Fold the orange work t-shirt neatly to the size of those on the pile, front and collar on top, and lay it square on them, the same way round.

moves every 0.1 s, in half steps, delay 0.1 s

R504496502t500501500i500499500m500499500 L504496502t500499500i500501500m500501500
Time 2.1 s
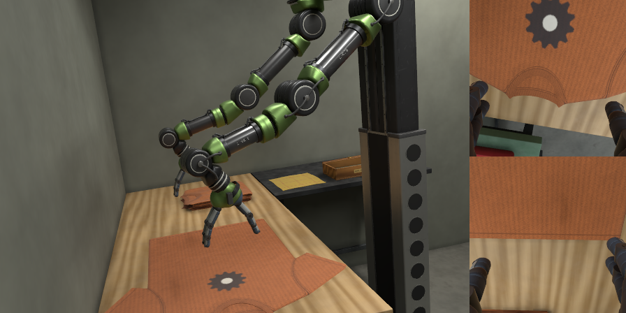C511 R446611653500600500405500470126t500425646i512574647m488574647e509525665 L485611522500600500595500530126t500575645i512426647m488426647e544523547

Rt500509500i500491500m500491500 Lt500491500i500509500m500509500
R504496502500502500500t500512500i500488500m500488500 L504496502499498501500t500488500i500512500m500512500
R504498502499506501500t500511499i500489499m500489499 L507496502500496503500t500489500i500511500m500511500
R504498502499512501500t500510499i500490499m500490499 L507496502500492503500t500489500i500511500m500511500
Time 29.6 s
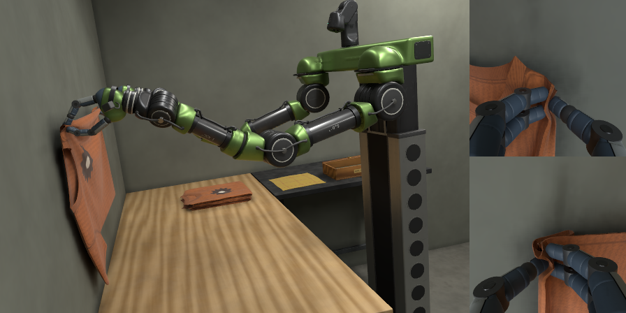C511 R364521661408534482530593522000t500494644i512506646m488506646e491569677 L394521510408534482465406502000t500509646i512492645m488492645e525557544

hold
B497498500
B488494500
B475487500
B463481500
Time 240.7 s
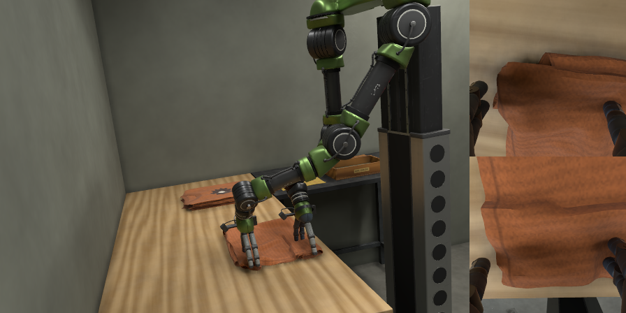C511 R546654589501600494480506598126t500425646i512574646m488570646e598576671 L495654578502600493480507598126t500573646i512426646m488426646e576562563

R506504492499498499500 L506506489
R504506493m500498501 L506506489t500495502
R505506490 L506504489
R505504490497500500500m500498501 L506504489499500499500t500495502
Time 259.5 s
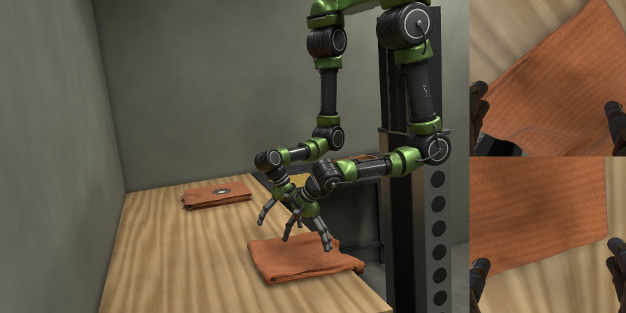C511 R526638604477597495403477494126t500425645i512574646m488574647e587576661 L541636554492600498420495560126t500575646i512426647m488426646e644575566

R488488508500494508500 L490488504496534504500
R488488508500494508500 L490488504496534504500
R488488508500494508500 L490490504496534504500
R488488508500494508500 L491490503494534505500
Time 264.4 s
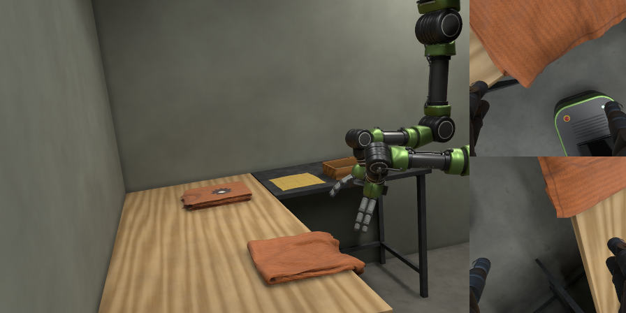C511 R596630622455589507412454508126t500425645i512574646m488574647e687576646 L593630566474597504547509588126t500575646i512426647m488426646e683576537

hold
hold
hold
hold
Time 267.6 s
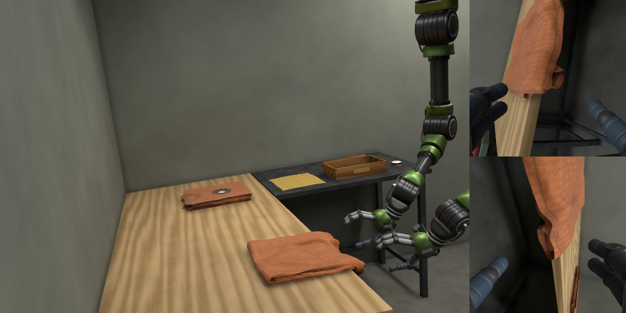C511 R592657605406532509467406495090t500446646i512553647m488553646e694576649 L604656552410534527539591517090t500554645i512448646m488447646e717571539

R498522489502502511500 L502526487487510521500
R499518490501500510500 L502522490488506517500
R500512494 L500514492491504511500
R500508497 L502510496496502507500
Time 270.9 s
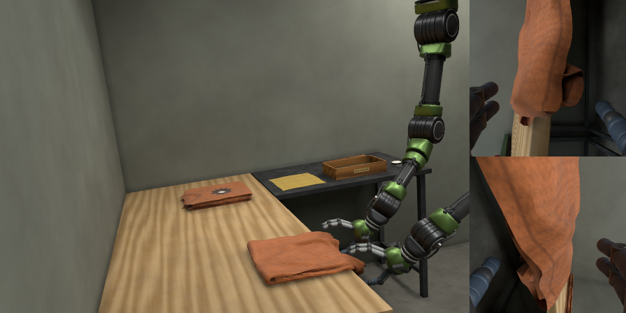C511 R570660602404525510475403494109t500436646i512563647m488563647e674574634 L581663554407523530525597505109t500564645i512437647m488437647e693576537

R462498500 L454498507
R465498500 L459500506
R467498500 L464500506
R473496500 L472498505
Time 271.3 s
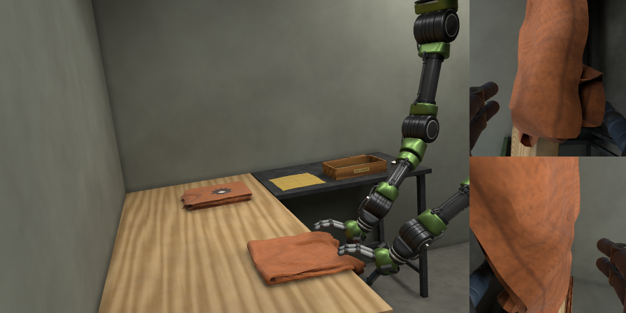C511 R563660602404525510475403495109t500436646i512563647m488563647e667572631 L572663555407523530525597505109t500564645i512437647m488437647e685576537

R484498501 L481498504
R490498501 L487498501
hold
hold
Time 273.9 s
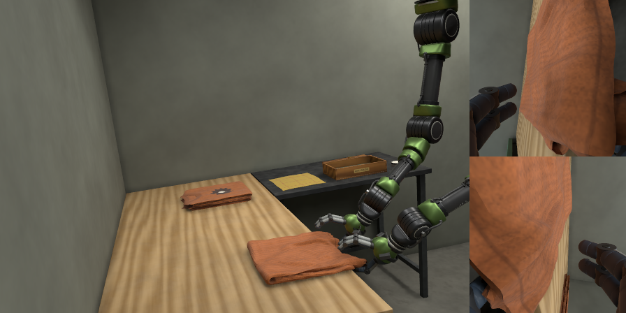C511 R564654604404524510475403495069t500456646i512542646m488542646e673574635 L573655557407523530526597505070t500545645i512457646m488457646e692576536

R504496502
hold
hold
hold
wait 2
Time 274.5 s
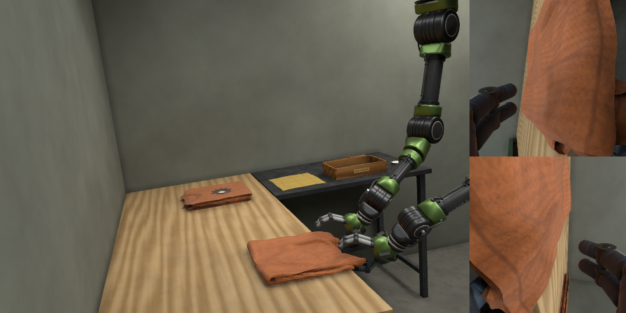C511 R564654604404524510475403494069t500456645i512542646m488542646e673574636 L573654557407523530526597505070t500545645i512457646m488457646e692576536

L503498500
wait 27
Rt500502500i500498500m500498500 Lt500498500i500502500m500502500
R501500501t500505500i500495500m500495500 L501500501t500495500i500505500m500505500
R503502500t500505500 L503502500t500495500
R503502500t500505500i500495500m500495500 Lt500495500i500505500m500505500
R503502500t500505500i500495500m500495500 L503502500t500495500i500505500m500505500
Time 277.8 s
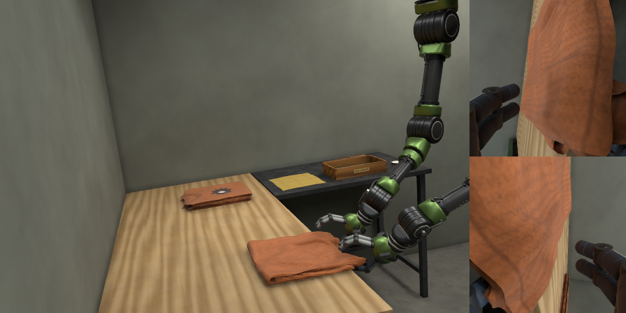C511 R564654604404524510475403494061t500461645i512538646m488538646e673574636 L574655557407523530526597505061t500540645i512461646m488462646e692576536

R503502500t500505500i500495500m500495500 L503502500t500495500i500505500m500505500
R503502500t500505500i500495500m500495500 Lt500495500i500505500m500505500
R503502500t500505500i500495500m500495500 L503502500t500495500i500505500m500505500
R501502501t500505500i500495500m500495500 L503502500t500495500i500505500m500505500
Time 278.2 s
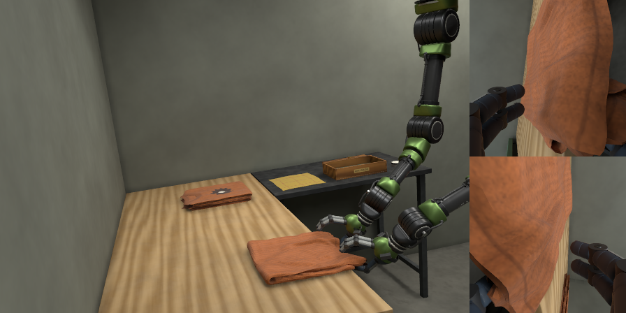C511 R565655604404524510475403494050t500465646i512533646m488533647e673574635 L574655557407523530525597505050t500534645i512467646m488467646e692576536

R501502501t500505500i500495500m500495500 L504504502t500495500i500505500m500505500
R501502501t500505500i500495500m500495500 Lt500495500i500505500m500505500
Rt500505500i500495500m500495500 L501502501t500495500i500505500m500505500
R500502500t500505500i500495500m500495500 L501502501t500495500i500505500m500505500
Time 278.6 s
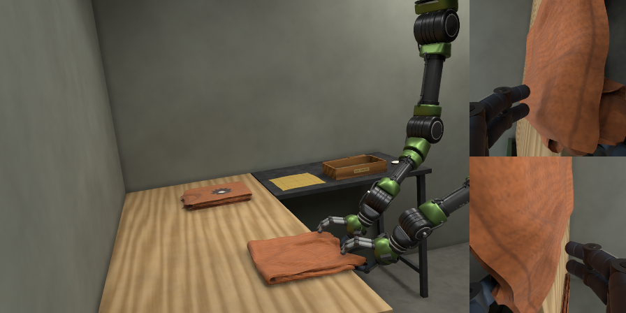C511 R565656604404525510475403494040t500470646i512527646m488527647e673574635 L574656557407523530526597505039t500529645i512473647m488473646e692576536

R500502500t500506500i500495500m500495500 L501502501t500495500i500505500m500505500
R500502500t500506500i500495500m500495500 L501502501t500495500i500505500m500505500
R500500500t500506499i500495500m500495500 Lt500495500i500505500m500505500
R500500500t500506499i500495500m500495500 L500502500t500495500i500505500m500505500
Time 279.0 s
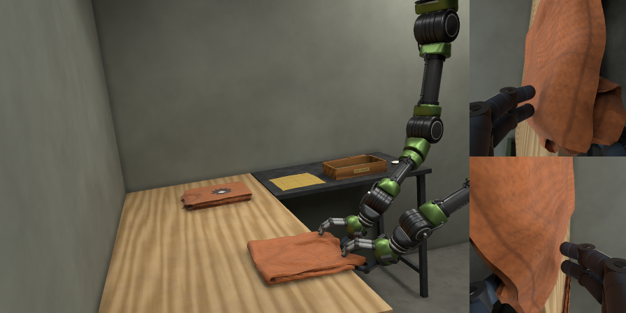C511 R565656604404525510475403494030t500474646i512521646m488521647e673574635 L575657557407523530526596505028t500524646i512479646m488479646e692576536

R500500500t500506499i500495500m500495500 L500502500t500494500i500505500m500505500
R500502500t500505500i500495500m500495500 L500502500t500494500i500505500m500505500
Rt500505500i500495500m500495500 L500500500t500494499i500505500m500505500
R500500500t500505500i500495500m500495500 L500500500t500493499i500505500m500505500
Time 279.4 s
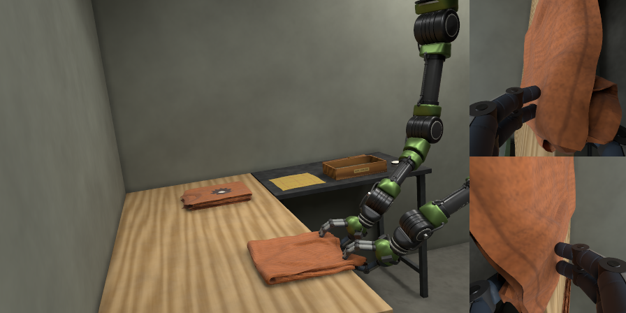C511 R565657604404525510475403494020t500478646i512515646m488515647e672574635 L575657557408523530526596505019t500521646i512484647m488484647e691576536

R500500500t500506500i500495500m500495500 L500500500t500493499i500505500m500505500
R500500500i500495500m500495500 L500502500i500505500m500505500
R499500499t500506500i500495500m500495500 Lt500494500i500505500m500505500
R499500499t500507499i500495500m500495500 L500500500t500494500i500505500m500506500
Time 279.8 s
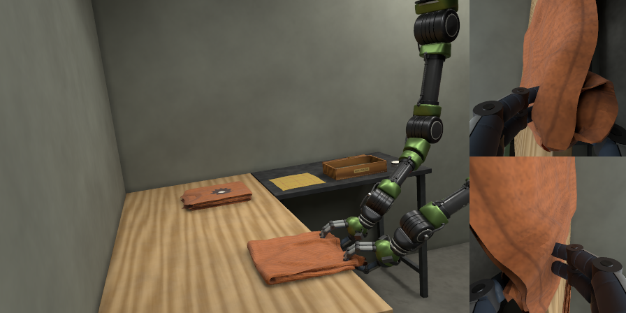C511 R566658604404525510475403494011t500482646i512510647m488510647e672574635 L575658557408523530526596505009t500516646i512490647m488489647e691576536

R499500499t500507499i500494500m500494500 L499500501t500494500i500506500m500506500
Rt500508499i500494499m500494499 Lt500492499i500506500m500508499
Ri500492499m500493499 Lt500492498i500507499m500509498
Rt500508499m500493499 Lt500490496i500507497m500510496
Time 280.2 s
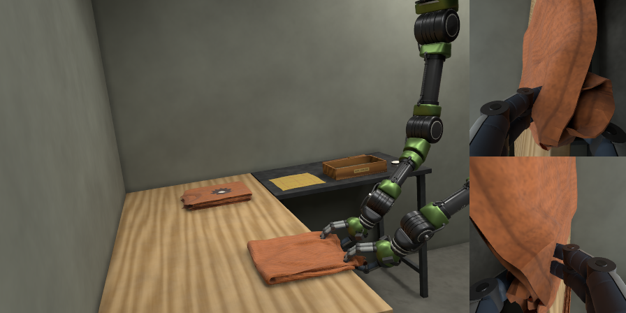C511 R566658604404525510475403494006t500484647i512508648m488506648e672574634 L576658557408523530526596505004t500514647i512494648m488491649e691576536

Rt500516493i500486494m500487494 Lt500476488i500518491m500520490
Rt500530484i500476487m500477487 Lt500466478i500526484m500529483
Rt500538475i500468480m500469481 Lt500463476i500529482m500532481
hold
Rt500536477
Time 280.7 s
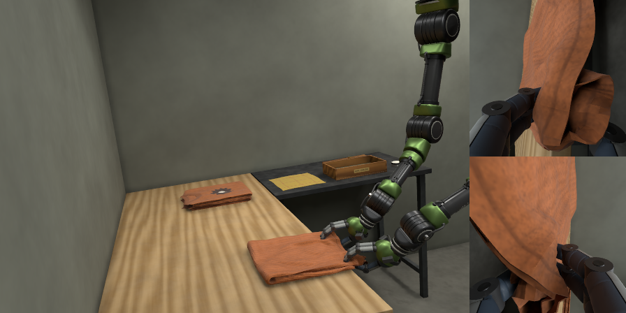C511 R566658604404524510475403494002t500487646i512507649m488505648e672574634 L575658557407523530525597505001t500512646i512495647m488492648e691576536

hold
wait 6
R497498500 L497498500
R497494500 L499494499
R499486501 L500486500
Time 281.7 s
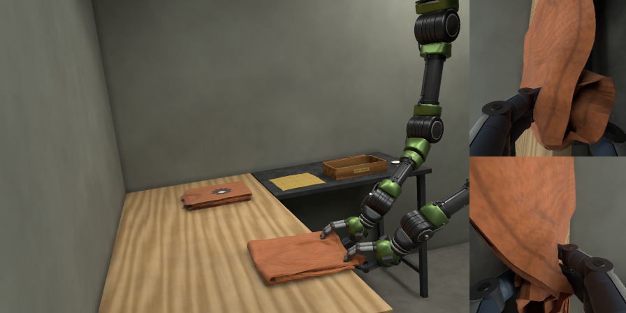C511 R566657604403524510475403495002t500487646i512507648m488505648e672574635 L575658557407523530525597505001t500512646i512495647m488492648e691576536

R501478501500500497500 L501476501501500499500
R501468501 L501466501t500465477
R504462502502500496500 L504462502502500496500t500470482i500524486m500526485
R504456502502500496500t500530483i500473485m500473485 L506456500500500494500t500475486i500520489m500521488
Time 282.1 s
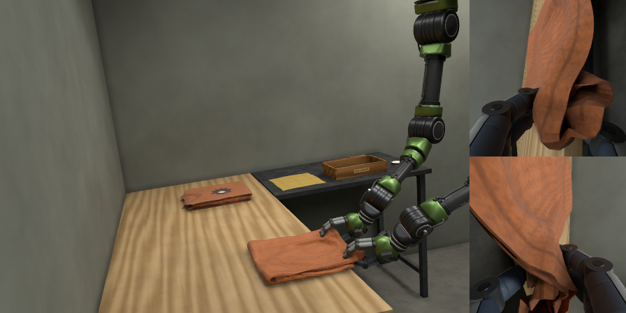C511 R566653604404525510474404494001t500488645i512506648m488505648e675575637 L575653557408523530526596506000t500511645i512495647m488494648e694576536

R503452500502500493500t500525487i500478488m500477488 L503452500502500493500t500480491i500516493m500517492
R497450500502500493500t500520491i500482491m500482491 L499452499502500493500t500481491i500515493m500516492
R494450500502500490500t500518492i500483492m500483492 L493450498503500492500
R492450500503500489500t500519492 L490450498502500490500
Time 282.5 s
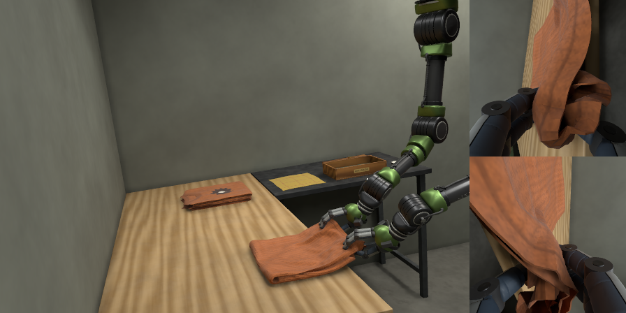C511 R566645604405529510470405493001t500487645i512506648m488506648e679575639 L575645557409527531531595506000t500512646i512494648m488494648e698576536

R490448498502500487500 L490448498502500487500
R489450497503500489500 L490450498502500487500
R490454498503500489500 L490454498503500489500
R490464498503500492500 L493466498503500492500
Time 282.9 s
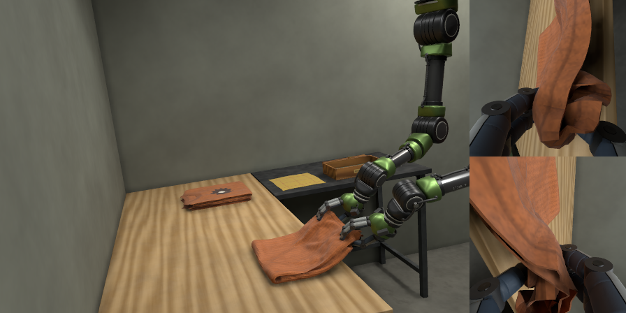C511 R564636604407536510463408492001t500487646i512506648m488506648e680575640 L573637557411534531538592508000t500512646i512494648m488494648e699575536

R494476500502500493500 L494478500502500493500
R497488500 L497488500
hold
hold
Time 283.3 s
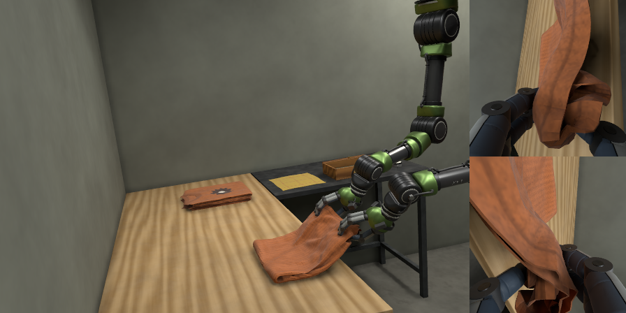C511 R563633604409540511459409491001t500487646i512506648m488506648e678575639 L572633557413537531542591509000t500512646i512494648m488494648e697576536

R503498500
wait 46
R501496501 L500496500
R500494500 L500494500
R500490500 L500490500
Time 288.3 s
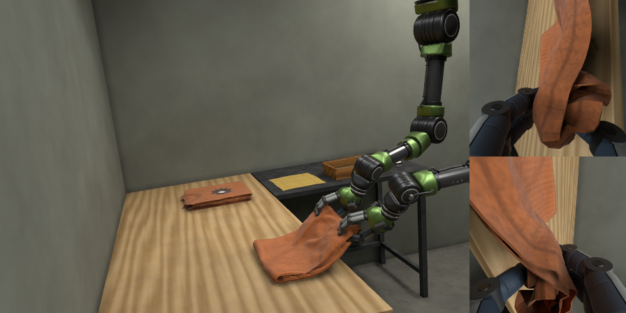C511 R562632604409540511459409491001t500487646i512506648m488506648e678575639 L572633556413537531541591509000t500511646i512494648m488494648e697576536

R497486500 L497486500
R497482500 L497480500
R494478500 L494476500
R493472498 L494472500501500499500
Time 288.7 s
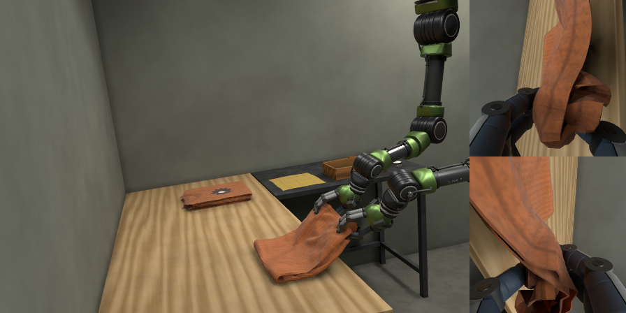C511 R562630603409540511459409491001t500487646i512506648m488506648e678575639 L571630556413537531541591509000t500511646i512494648m488494648e697576536

R493468498 L493468498
R490462498 L490464498
R490458498501500499500 L489458497
R487452498 L489452497500500497500
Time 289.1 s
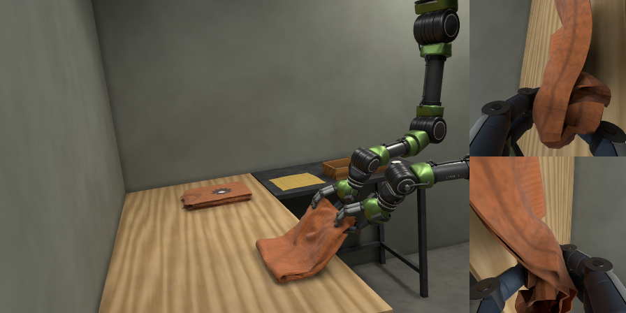C511 R560625603409540511459409491001t500487646i512506648m488506648e677575639 L569625556413537532542590509000t500511646i512494648m488494648e696576537

R487448498 L489448497
R486444497 L486444497
R486440497499500499500 L485440498
R486438497 L485438498500500497500
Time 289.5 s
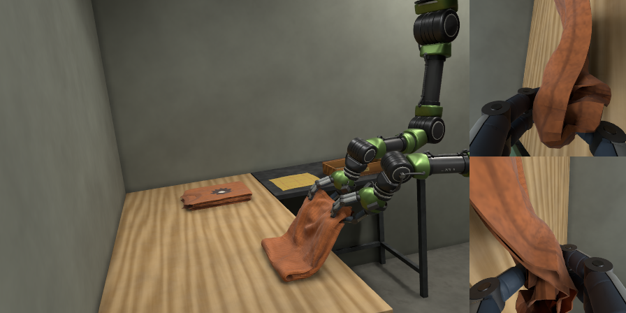C511 R557615602409541511458410490001t500487646i512506648m488506648e676575638 L567616555413539532543590509000t500511646i512494648m488494648e694576537

R486436500 L487436498
R486434500501502499500 L486434500
R484432501 L484432501501500499500
R484432501 L483432502500500497500
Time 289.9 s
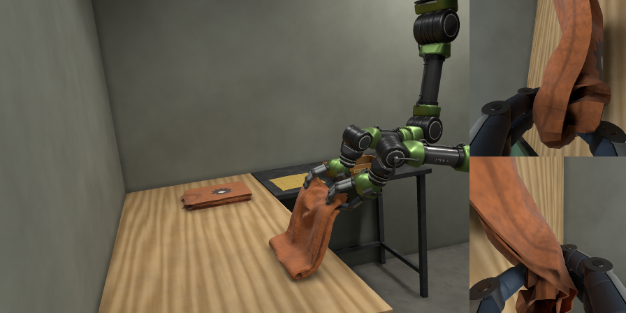C511 R554604602410542511457410490001t500487646i512506648m488506648e673574636 L564604555414540532545589509000t500511646i512494648m488494648e690576537

R484432504 L483430505502500496500
R486432508500500500500 L484432509
R487434509500500497500 L485434511
R490438512 L490438512
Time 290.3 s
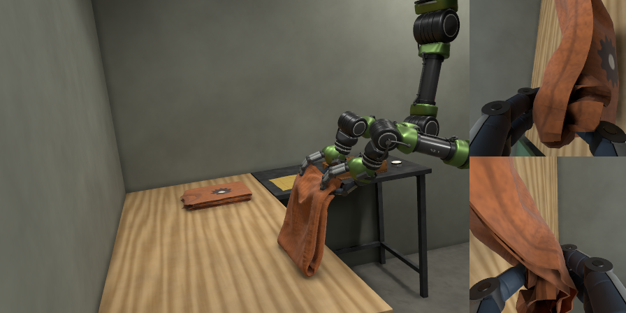C511 R551592603410542511457410490001t500487646i512506648m488506648e668573635 L560593556415542532547588510000t500511646i512494648m488494648e684576537

R492442515 L492442515501500499500
R498448524 L499448523
R503450530500500503500 L505450531
R510454543 L510454543
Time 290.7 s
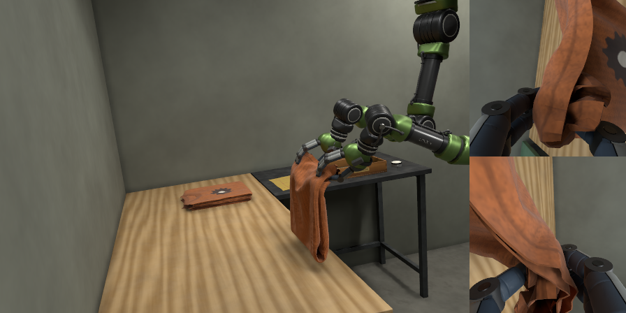C511 R550582606411543511456411490001t500487646i512506648m488506648e665572634 L559583559415542532547587511000t500511646i512494648m488494648e678576537

R515456554498500504500 L514456553
R520460563498500504500 L518458563
R523464569 L523462569
R524472570500500503500 L524470570
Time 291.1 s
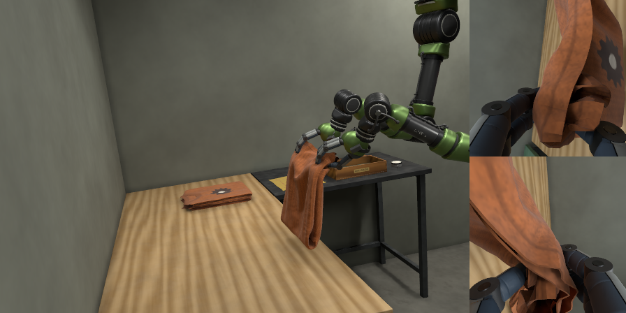C511 R552575615410542511457410491001t500487646i512506648m488506648e667573637 L561575568415542532547587511000t500511646i512494648m488494648e676576538

R525478567501500504500 L526478569
R527486567500502503500 L527486567
R529490566500502503500 L530492565
R533494568 L534494566499502501500
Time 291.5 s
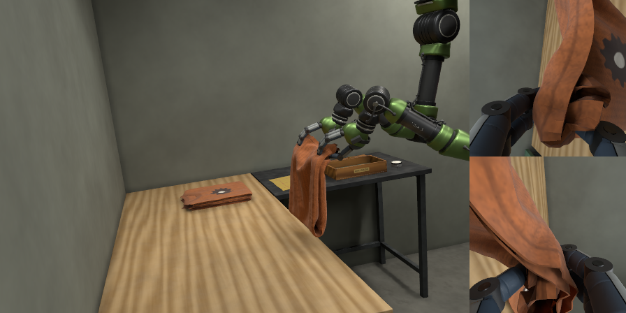C511 R556571628409540511459409491001t500487646i512506648m488506648e672574641 L565572581415542532547587511000t500511646i512494648m488494648e676576539

R536496568500500503500 L536496568
R540496569 L540496569
R543496572 L543496572
R546496572 L546496572501500501500
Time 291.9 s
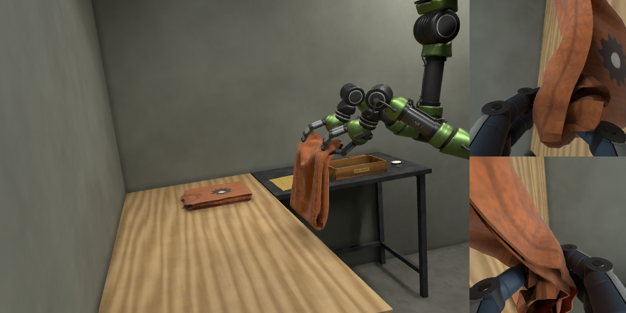C511 R562571640409539511460409491001t500487646i512506648m488506648e679576645 L572571593415542532547588510000t500511646i512494648m488494648e677576540

R546496572 L547496571
R547498571 L547498571
R549498570 L549498570
R547498568 L549498570500502503500
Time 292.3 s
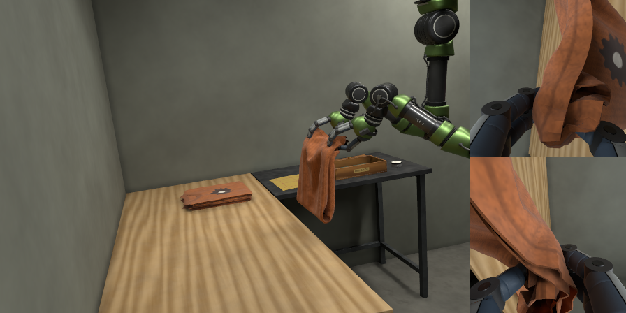C511 R570570653409539511460409491001t500487646i512506648m488506648e688576647 L580571606415541532546588510000t500511646i512494648m488494648e678576541

R547498568 L547498568
R547498565 L549498567
R547498565 L549498564
R547498562500502503500 L547500562
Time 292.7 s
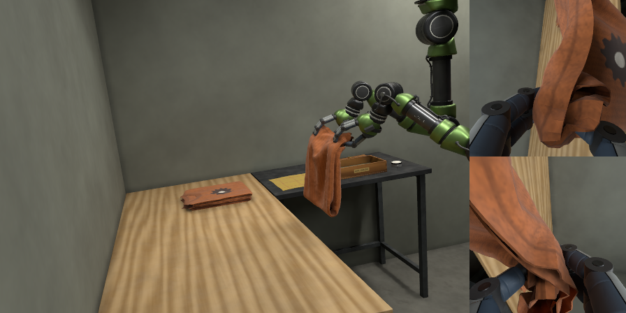C511 R579570666409539511460409491001t500487646i512506648m488506648e695576646 L588571619414540532545589510000t500511646i512494648m488494648e678576544

R547500560 L547500560
R545498557 L545498557
R543498552 L543498552
R539498548 L541498547
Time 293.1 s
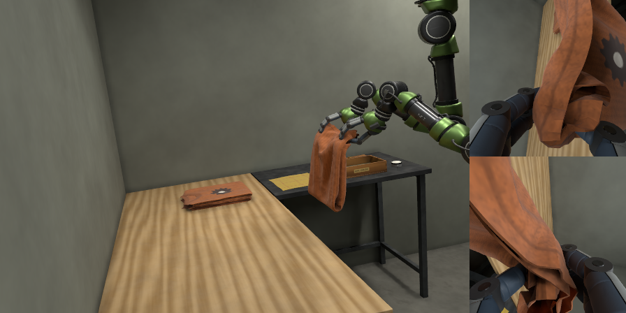C511 R587570677408538511461408491001t500487646i512506648m488506648e701576644 L596571630414540532545589510000t500511646i512494648m488494648e678576547

R537498542 L537500542
R534498537 L534498537
R530498532 L530498532
R527498526 L527498526
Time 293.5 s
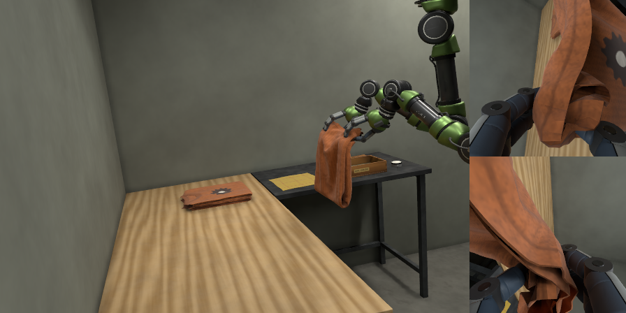C511 R593570685408538511461408491001t500487646i512506648m488506648e703576641 L602571637414540532545589510000t500511646i512494648m488494648e677575551

R523498522 L525498524
R519498518 L519498518
R516498515 L515498513
R512498510 L511498509
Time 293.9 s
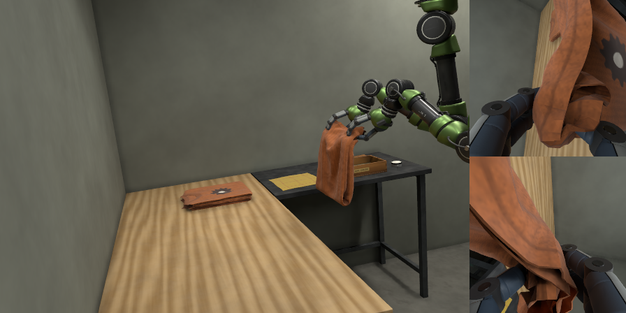C511 R596570689408538511461408491001t500487646i512506648m488506648e703575639 L606571642414540532545589510000t500511646i512494648m488494648e677575554

R508498506 L510498505
R506498500500500500500 L507498502
hold
R503498497
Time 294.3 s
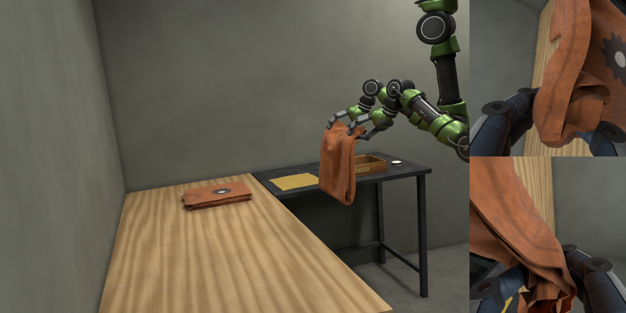C511 R597571690408538511461408491001t500487646i512506648m488506648e703575639 L607571643414540532546589510000t500511646i512494648m488494648e677574554

hold
hold
hold
hold
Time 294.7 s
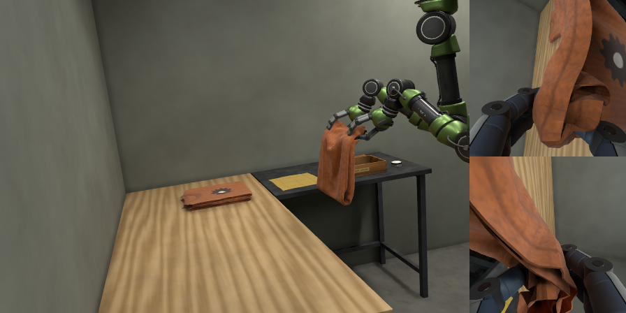C511 R597571690408538511461408491001t500487646i512506648m488506648e703575639 L607571643414540532546588510000t500511646i512494648m488494648e677574554

R503496494 L503498494
hold
hold
hold
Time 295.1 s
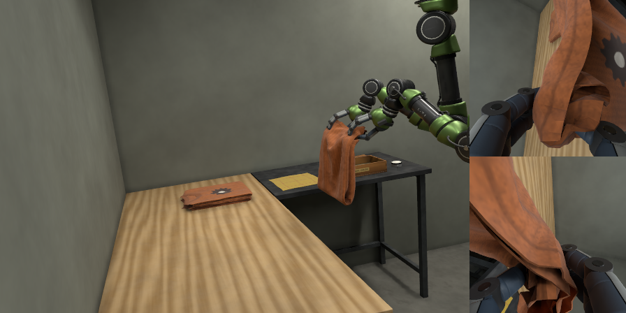C511 R598570690408538511461408491001t500487646i512506648m488506648e703575638 L607571643414540532546588510000t500511646i512494648m488494648e677574554

hold
hold
hold
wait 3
B503498500
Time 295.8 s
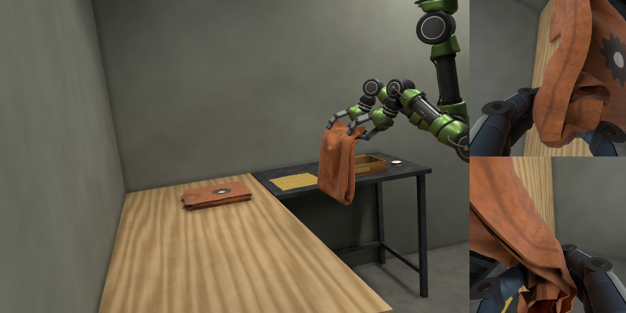C511 R598570690408538511461408491001t500487646i512506648m488506648e703575638 L607571643414540532546588510000t500511646i512494648m488494648e677574554

B507494500
B513488500
L497500503499498499500 B518483500
L496502504 B523479500
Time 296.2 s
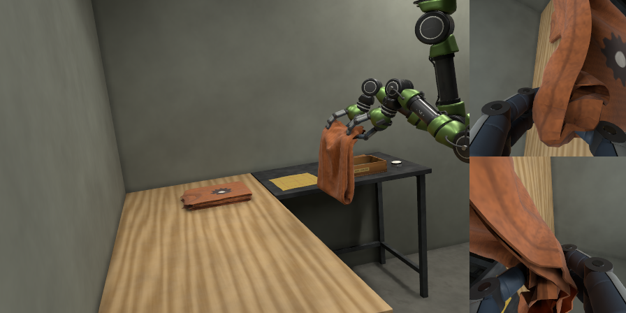C511 R596570692408538511461408491001t500487646i512506648m488506648e700575641 L605570645414540533545589510000t500511646i512494648m488494648e675574557

B528475500
L499500501500500500500 B533471500
B537467500
B540464500
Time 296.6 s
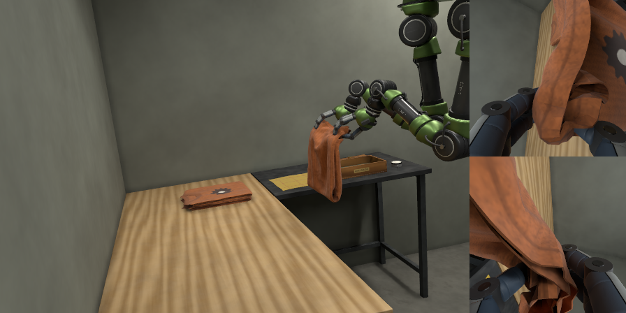C511 R584570703408538511461408491001t500487646i512506648m488506648e689575652 L593571656414541532546588510000t500511646i512494648m488494648e663574568

B544461500
B547458500
B549455501
B551454501
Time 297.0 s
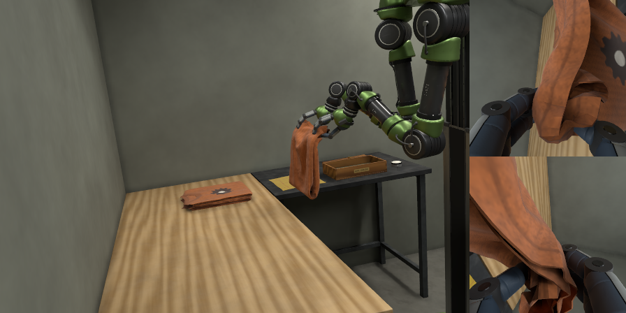C511 R566570721408538511461408491001t500487646i512506648m488506648e671575670 L576570674414541532546588510000t500511646i512494648m488494648e646574586

B553453500
L501500499 B554452500
B554452500
B553452500
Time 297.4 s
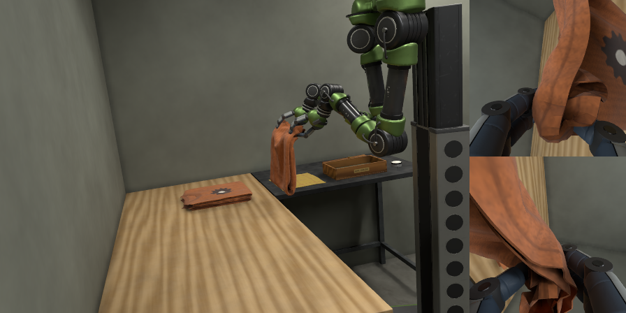C511 R544570743408538511461408491001t500487646i512506648m488506648e649575692 L554571696414541532546588510000t500511646i512494648m488494648e624574608

B552453500
B551454500
B550455500
B547457500
